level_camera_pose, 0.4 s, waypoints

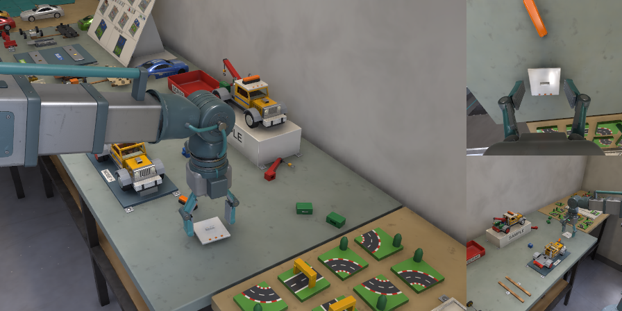R -37 594 716, 0 100 0, 90 0 43, 72. Base. Camera 620, 1 53 85, 100 -1 0
R491649429500600500590500543072 B500500500

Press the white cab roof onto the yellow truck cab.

R491651429500600500590500544072
